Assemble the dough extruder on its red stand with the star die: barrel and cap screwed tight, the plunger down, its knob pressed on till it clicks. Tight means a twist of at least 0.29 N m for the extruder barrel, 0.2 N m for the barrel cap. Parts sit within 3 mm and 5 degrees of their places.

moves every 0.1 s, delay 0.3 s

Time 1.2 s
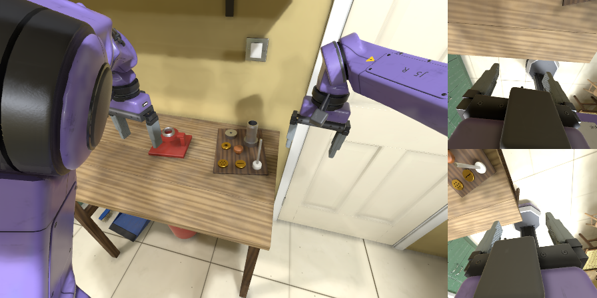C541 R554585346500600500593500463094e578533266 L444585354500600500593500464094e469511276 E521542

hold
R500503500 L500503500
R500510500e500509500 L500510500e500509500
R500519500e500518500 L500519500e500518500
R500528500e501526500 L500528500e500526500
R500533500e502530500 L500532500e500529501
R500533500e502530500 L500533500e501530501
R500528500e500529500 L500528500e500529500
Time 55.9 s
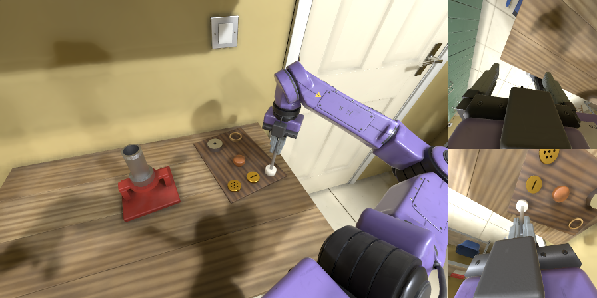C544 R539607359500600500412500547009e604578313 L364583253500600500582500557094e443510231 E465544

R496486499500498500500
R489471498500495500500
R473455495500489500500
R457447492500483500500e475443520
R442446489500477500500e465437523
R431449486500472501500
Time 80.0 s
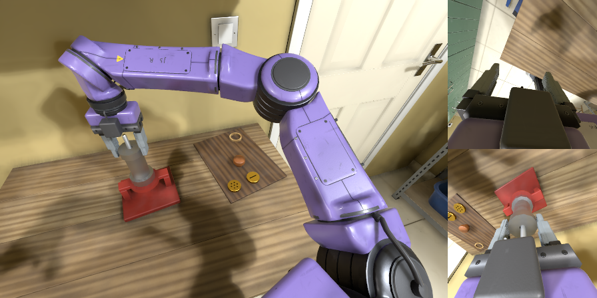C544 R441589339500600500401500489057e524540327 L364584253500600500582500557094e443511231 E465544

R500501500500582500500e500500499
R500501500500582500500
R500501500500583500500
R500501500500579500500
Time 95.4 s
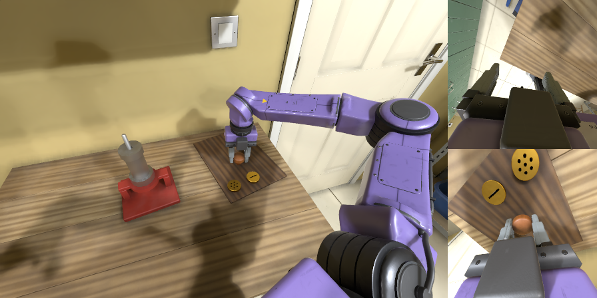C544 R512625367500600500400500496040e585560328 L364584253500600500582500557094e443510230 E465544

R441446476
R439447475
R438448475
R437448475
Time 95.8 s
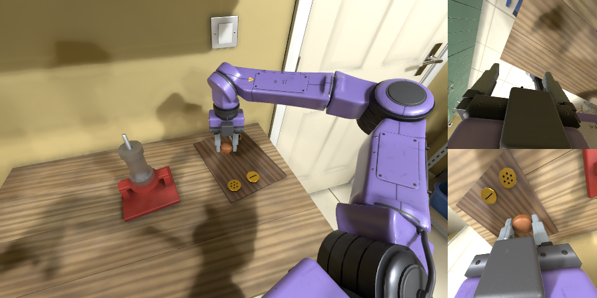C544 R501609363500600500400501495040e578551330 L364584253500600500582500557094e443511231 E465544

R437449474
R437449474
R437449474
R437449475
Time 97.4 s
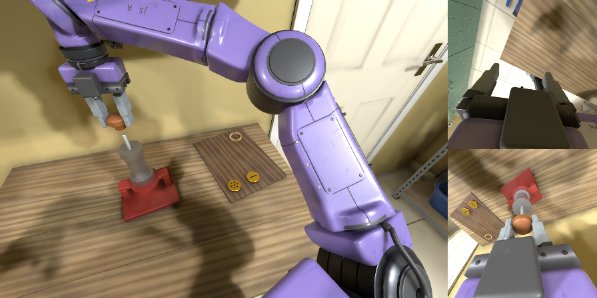C544 R441566339500600500400500495040e519530317 L364584253500600500582500557094e443510231 E465544

hold
R501504500
R501509500
R501513500
R501515500
R500514500
R500513500
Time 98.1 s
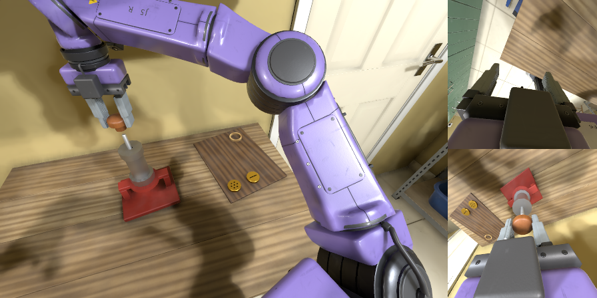C544 R441567339500600500400500495040e520530318 L364584253500600500582500557094e443511231 E465544

R500509500
hold
hold
hold
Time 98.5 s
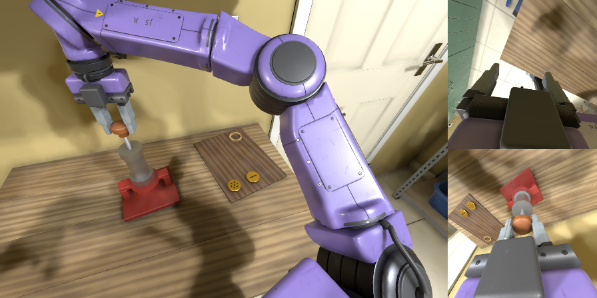C544 R441571339500600500400500495040e521532320 L364584253500600500582500557094e443510231 E465544

hold
R500503500
R500506500
R500509500
R500510500
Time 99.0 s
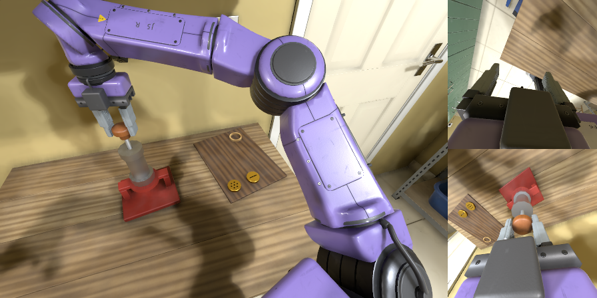C544 R441573340500600500400500495040e521532321 L364584253500600500582500557094e443511231 E465544

R500510501500500500500
hold
R500505502
R500500501
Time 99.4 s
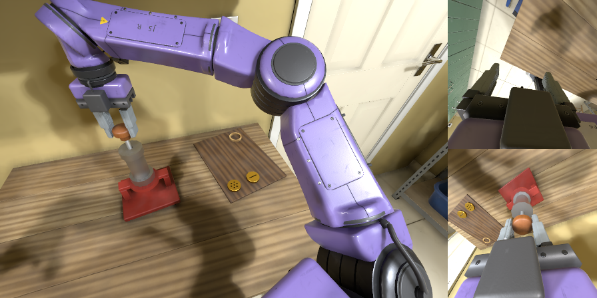C544 R441574340500600500400500496040e522533322 L364584254500600500582500557094e442511231 E465544

R500499501
hold
hold
hold
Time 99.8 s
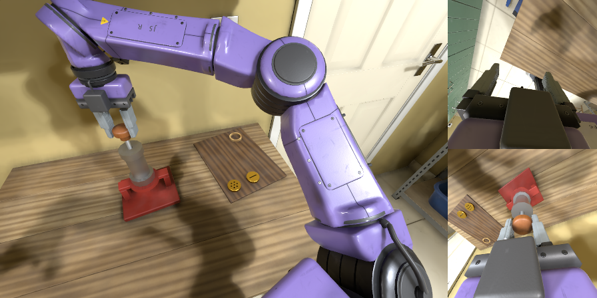C544 R441574340500600500400500496040e522533322 L364584253500600500582500557094e443511231 E465544

hold
R500499500500500500522
hold
hold
hold
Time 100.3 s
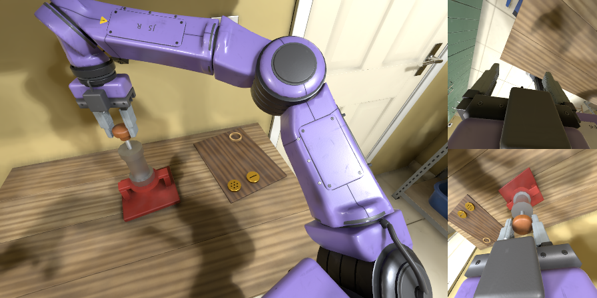C544 R441574339500600500400500496040e522532321 L364583253500600500582500557094e443510231 E465544

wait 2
R500488500
R501475500
R502460499
R505453496
R513458490
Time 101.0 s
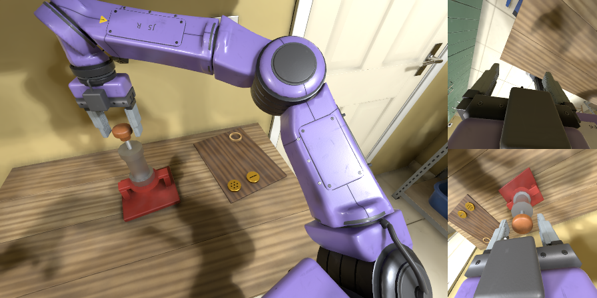C544 R441573339500600500400500496062e522532321 L364584253500600500582500557094e443510231 E465544

R524470483
R539487474
R550499468
R553506466500500500500
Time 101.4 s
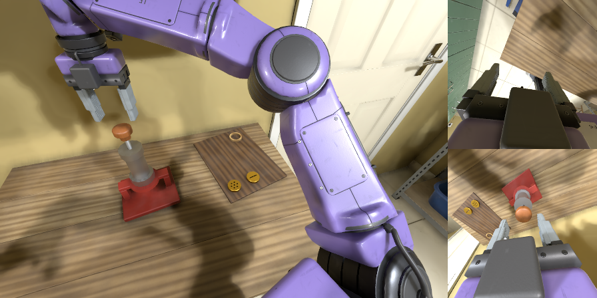C544 R442562339500600500400500496062e520528316 L364584253500600500582500557094e443511231 E465544

R549508467
R538508474
R527506481500500499500
R516504489
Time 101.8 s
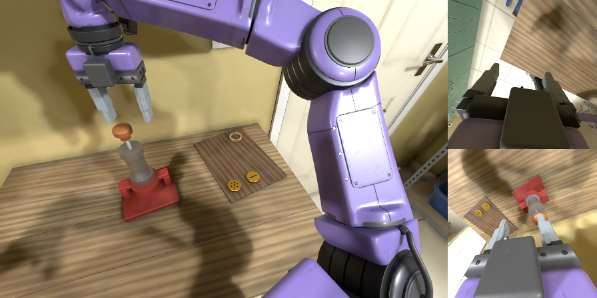C544 R455558330499600500400499496062e536524318 L364584253500600500582500557094e442511231 E465544

hold
hold
hold
hold
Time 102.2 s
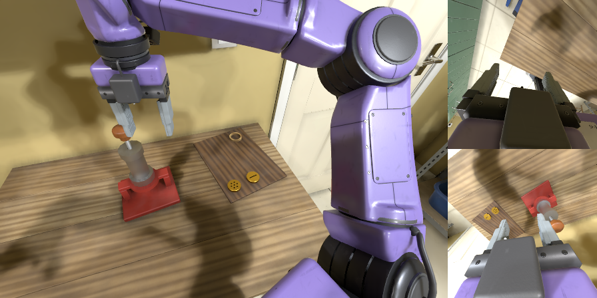C544 R465560323500600501400500496062e547524320 L364584253500600500582500557094e443511231 E465544

hold
hold
hold
hold
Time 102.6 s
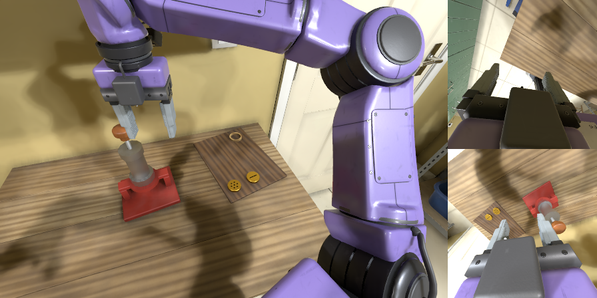C544 R466560323500600500400500496062e548524320 L364584253500600500582500557094e443511231 E465544

hold
hold
hold
hold
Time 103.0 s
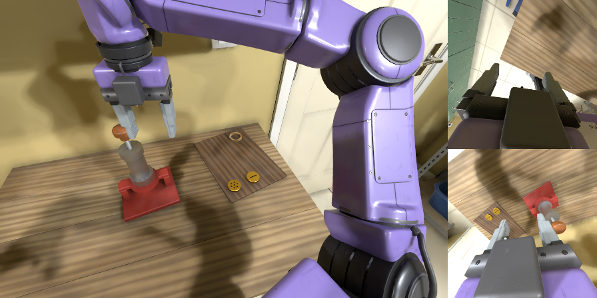C544 R466560323500600500400500496062e548524320 L364584253500600500582500557094e443511231 E465544

done
